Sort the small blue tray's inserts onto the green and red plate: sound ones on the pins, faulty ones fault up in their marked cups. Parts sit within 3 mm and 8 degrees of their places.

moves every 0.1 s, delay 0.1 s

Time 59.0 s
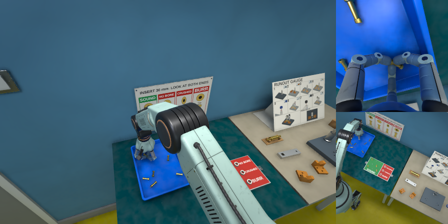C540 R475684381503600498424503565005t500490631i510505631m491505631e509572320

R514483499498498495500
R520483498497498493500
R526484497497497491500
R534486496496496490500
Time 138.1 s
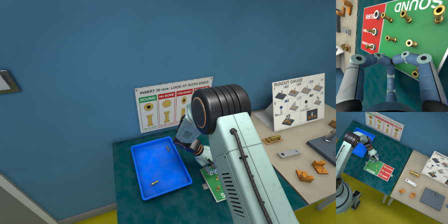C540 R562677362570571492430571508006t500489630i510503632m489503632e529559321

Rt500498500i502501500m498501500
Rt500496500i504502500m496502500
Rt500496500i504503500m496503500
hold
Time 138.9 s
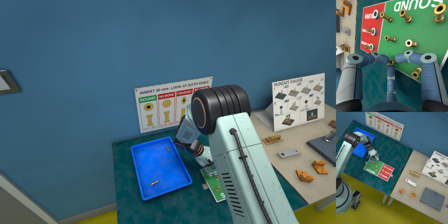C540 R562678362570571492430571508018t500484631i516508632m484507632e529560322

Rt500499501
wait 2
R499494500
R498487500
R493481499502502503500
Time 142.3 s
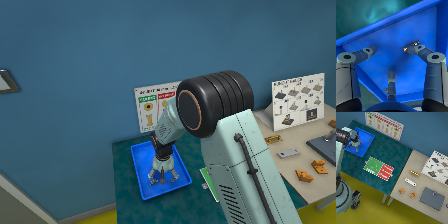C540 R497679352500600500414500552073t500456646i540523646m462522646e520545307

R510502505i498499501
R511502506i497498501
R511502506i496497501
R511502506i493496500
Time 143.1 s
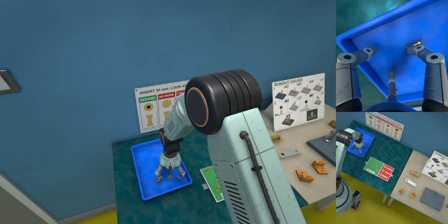C540 R503679356500600500414500552072t500456647i538522647m462522646e524545309

hold
hold
hold
R499495500
R498488499500502500500t500504495i499500500m505497493
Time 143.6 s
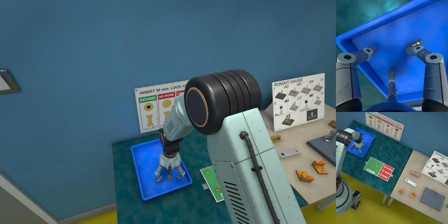C540 R503679355500600500414500552071t500456647i537521647m462522646e524545309

R497486496500512500500t500510492i502501500m511494486
R496487494500523500500t500512487
R495490494500529500500t500512490m509495492
R495493494500531500500m509495498
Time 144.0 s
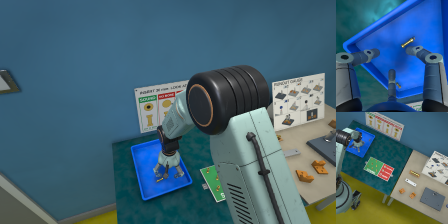C540 R502674354500600500425500566057t500465638i537521647m472516635e524542305

R495496494499531500500m511494500
R496497495499530500500m509495500
R496497495500530499500t500502500m505497500
R496498495500530499500t500503500
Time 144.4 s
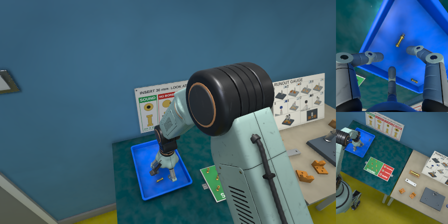C540 R500671351500600500463500593045t500472632i537521647m482511633e524540303

R496500495500531500500t500504500
R496500495500531500500t500504500
R496500495500530500500t500506500
R496501494500530500500t500504499i495497499m504498498
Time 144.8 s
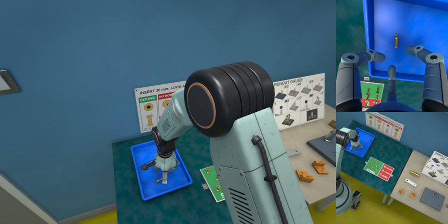C540 R498671349500600500509500600041t500476632i537521647m484509633e523539302

R496502494500531500500t500509495i481489494m512493491
R495502495500531500500t500502501i492496488m500499500
R495502495500530500500i495497487m497502502
R496503494500530500500i500500491
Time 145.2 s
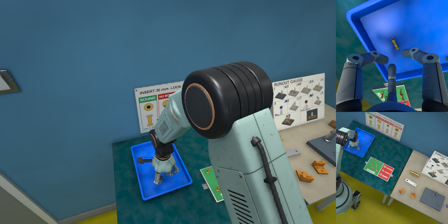C540 R496672347500600500558500582022t500483631i525514639m489506629e522539301

R495504493500531500500t500499501i495497497
R495504494500529500500i492495499
R497503496500518500500t500505496i493496496m506496496
Rt500512492i486492490m514491489
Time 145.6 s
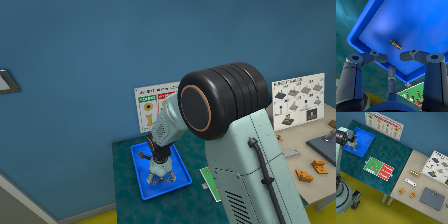C540 R494673344500600500587500550023t500482633i520512633m485509632e520539301

Rt500501499i498499499m501499499
Rt500502500i494496499m503499499
R499501500t500492505i503502506m491506507
R497505502t500495503
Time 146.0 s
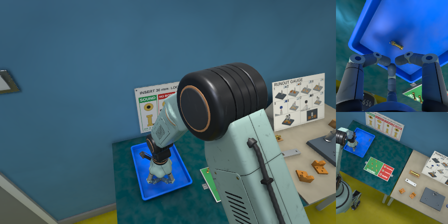C540 R494673344500600500588500548010t500487630i514508629m491505628e520539301

R494510503
R492512504
R491513504
R491513504m499500500
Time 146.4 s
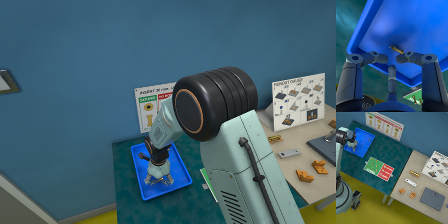C540 R492677345500600500587500548019t500482633i515509633m485509633e518542303

R492512504500501500500
R495512504
R497512504t500505500i496497500m505497500
R499509502
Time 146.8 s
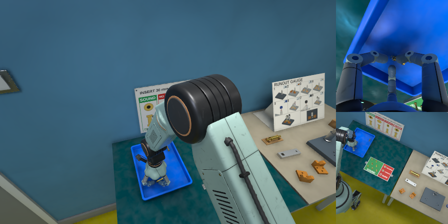C540 R488682347500600500588500548020t500482633i516509633m484509633e515547306

R500506500t500503500i498498500m502499500
Rt500502499i497498498m503498498
R500501500t500503498i494497496m505497496
hold
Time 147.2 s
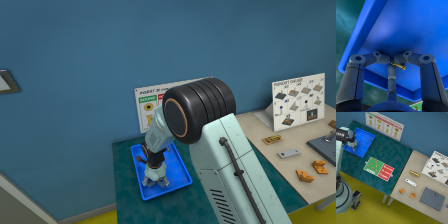C540 R488685347500600500588500548012t500487633i513507633m488507633e514549308

Rt500503498i494498497m506498497
hold
hold
R500496500t500501500
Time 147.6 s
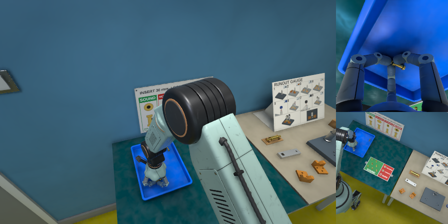C540 R488685347500600500588500548008t500489631i512505632m489505632e514549308

R500492500
R502487500
R506482500499499500500
R514477499495496500500m505499497
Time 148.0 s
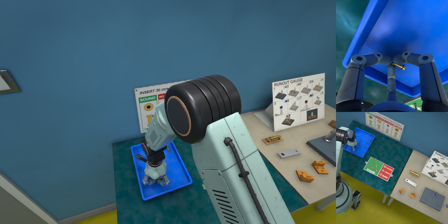C540 R489681347500600500588500548008t500490631i512505632m489505632e515547306

R524475499491492501500
R534476500488489502500t500499500i495499497
R544479500485486502500
R549483499484486502500
